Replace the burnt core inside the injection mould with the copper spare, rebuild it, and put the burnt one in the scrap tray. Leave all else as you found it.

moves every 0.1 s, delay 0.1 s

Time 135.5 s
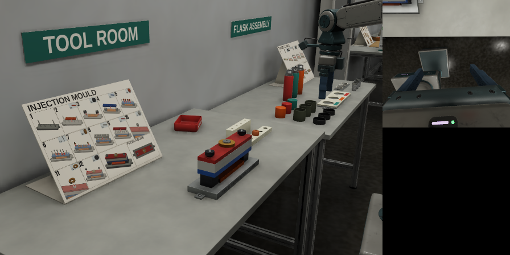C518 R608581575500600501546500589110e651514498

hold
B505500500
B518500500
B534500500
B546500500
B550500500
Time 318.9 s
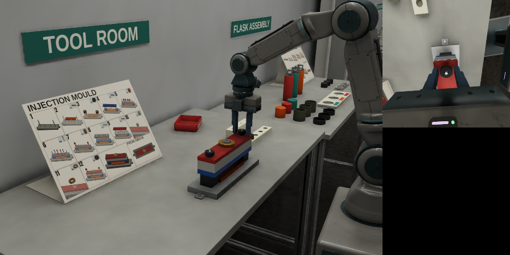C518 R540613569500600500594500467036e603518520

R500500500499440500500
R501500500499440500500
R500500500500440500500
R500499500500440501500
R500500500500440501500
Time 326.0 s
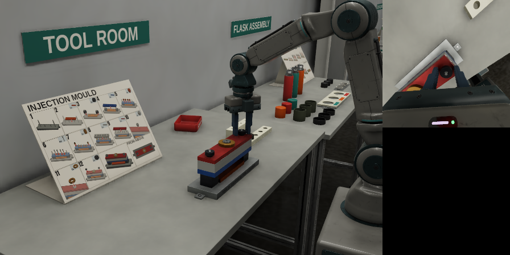C518 R540613569500600500591500542036e603518521

R500499500500500500500
R500500500500503499481
R500500500500519500500
R500500500500535500500
R500500500500544500500
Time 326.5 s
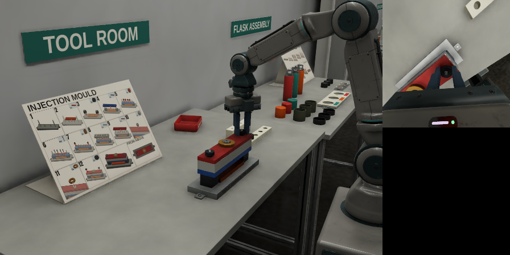C518 R540613569500600500594500533025e603518521

R500500500500546500500
R500500500500546499490
R500500500500544499500
R500500500500536499500
R500500500500527499500
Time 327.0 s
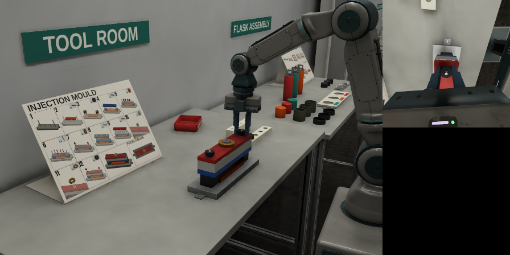C518 R540613569499600500586501449025e603518519

R500500500500522499500
R500500500500521499500
R500500500500522499500
R500500500500522499500
R500500500500521499500
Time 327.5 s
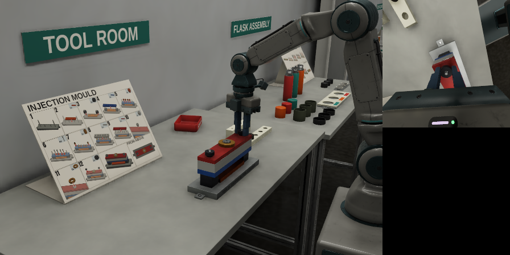C518 R540613569499600500561501421025e602518519

R500500500500521499500
R500500500500522499500
R500500500500522499500
R500500500500521499500
R500500500500521499500
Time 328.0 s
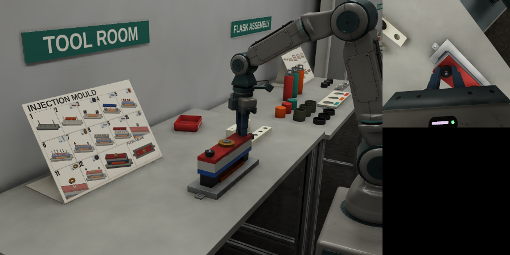C518 R540613569499600500526500403025e602518518

R500500500500521499500
R500500500500522500500
R500500500500522500500
R500500500500521500500
R500500500500516500500
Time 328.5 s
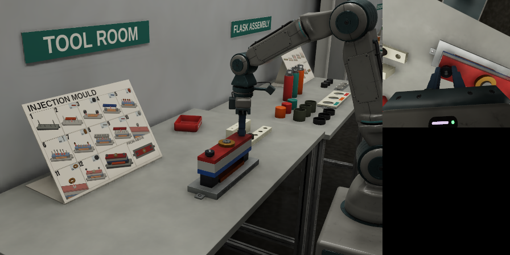C518 R540613569500600500487500401025e601518518

R500500500500511500500
R500500500500495500500
hold
hold
hold
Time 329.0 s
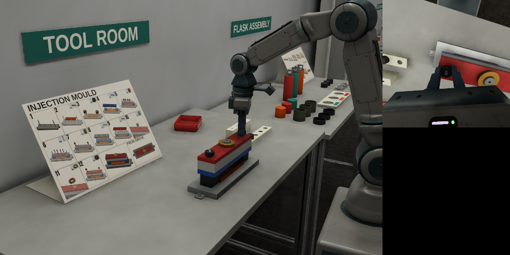C518 R540613569500600500479500402025e601518518

hold
R500500500500499500523
R500499500
hold
hold
R500494500
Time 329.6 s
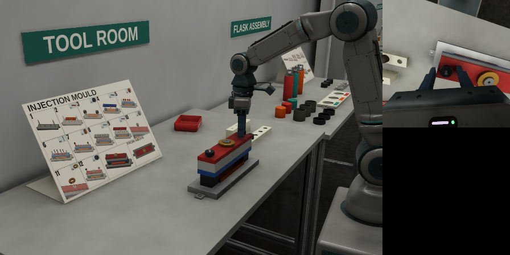C518 R540613569500600500480500402048e601518518

R500483500
R502475506502491501500
R504472516504475502500
R508481530507460502500
R512497544510450502500
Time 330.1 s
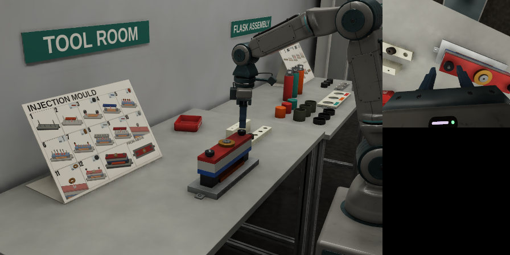C518 R541604572498600503496503400048e605517517

R515510552512446501500
R515515553513446499500
R515517552514447497500
R515518551515447495500
R515520551516447494500
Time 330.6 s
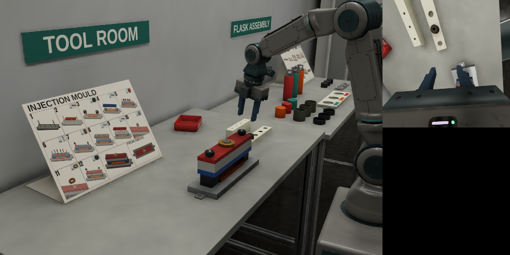C518 R548607597489598518577520440048e605518522

R514525549518447492500
R512532544519447491500
R509540533520449489500
R506541521517458490500
R502533509510476494500
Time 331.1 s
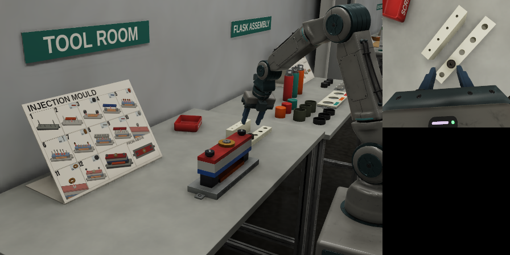C518 R555622620479592534594509533048e603522536

R500523502
R499515499
R500511499
hold
hold
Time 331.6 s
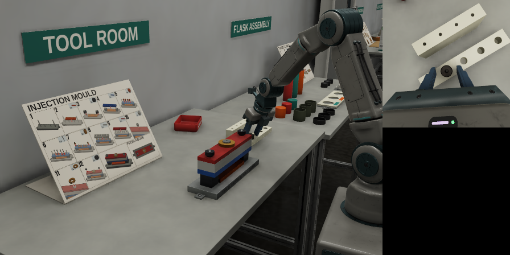C518 R555634623477590537585500553048e602525542

R500500500
hold
R500500500500500500473
hold
hold
hold
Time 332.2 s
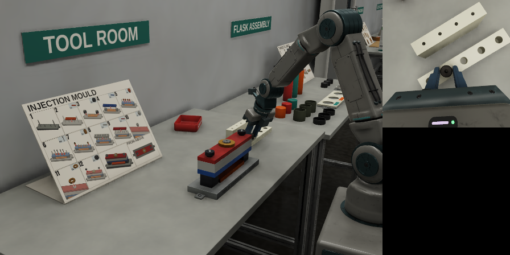C518 R555634623477590537585500553027e602525543

R500496500
R500486500500500500494
R497474503
R490464508502499501500
R480464515503498502500
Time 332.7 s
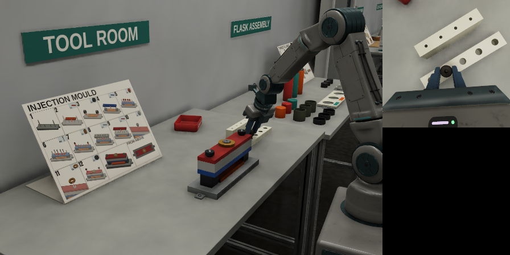C518 R555629623477590537585500553027e603524540

R467472523503498502500
R458485530503497502500
R453495534503497503500
R454500535503497503500
R454502534504497503500
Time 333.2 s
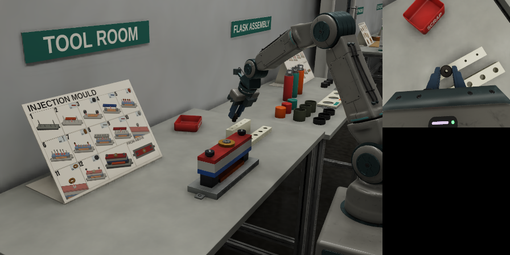C518 R538617636472587540583500556027e596528545

R453502534504497503500
R453502534504498503500
R454502535504498503500
R454502535504498503500
R455503535504497503500
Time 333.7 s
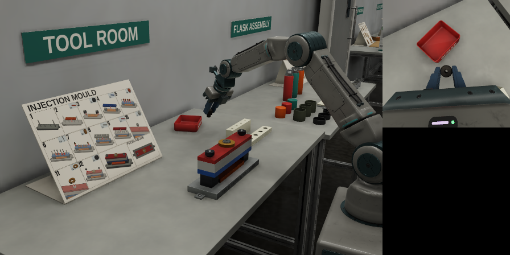C518 R513618653467583544580500560027e582544560

R456506534504497503500
R463510528504498503500
R477514518
R489514508502499501500
R497508503
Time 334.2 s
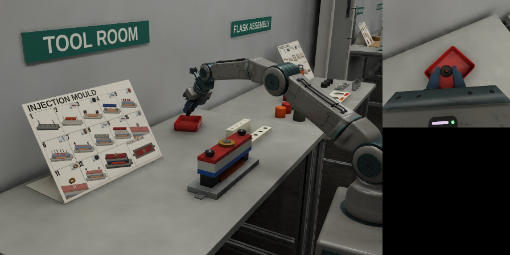C518 R494622668462580547578500563027e570569572

hold
hold
hold
R499506501
R498513501
R498521500
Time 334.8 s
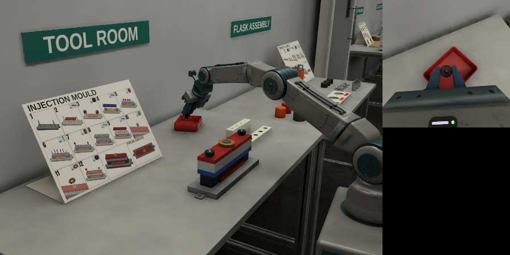C518 R493626669461579547577500563027e569573573

R500523500
R500519500
R500514500
R500506499
R501505499500500500500
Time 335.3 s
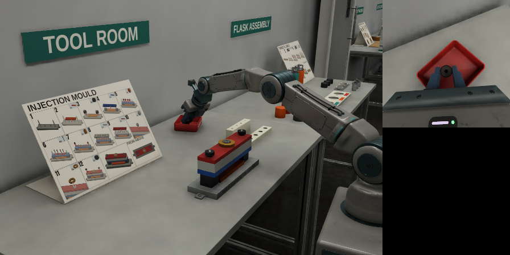C518 R492634670461579548577500563027e569575574

hold
hold
R500500500500500500500
hold
hold
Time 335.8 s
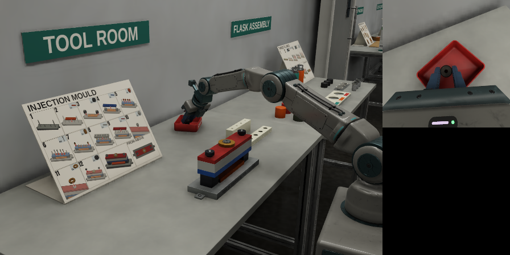C518 R492634670460578549577500564027e569574573

hold
R500501500500500500528
R500502500499500500500
R500503499
R500502499499500499500
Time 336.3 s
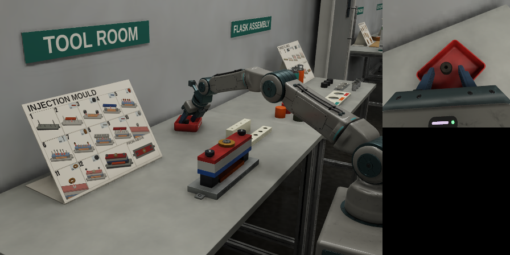C518 R492634670460578548577500564055e569574573

hold
R503495496
R507488492
R509481489
R509480488
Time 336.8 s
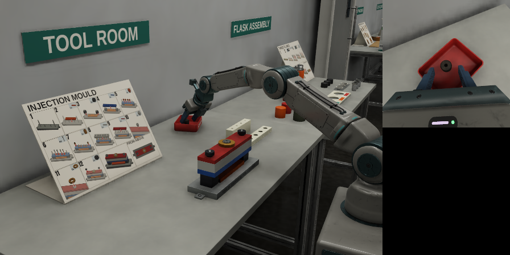C518 R494632667461579548577500563055e570571572

R511477486
R515472482
R518467478
R521465474
R523465472
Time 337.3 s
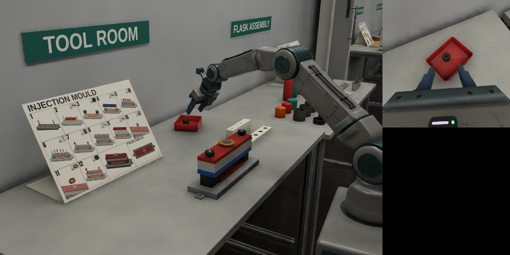C518 R501618658461579548577500563055e576553564

R524465471
R524467472
R523469473
R519474478
R514481484
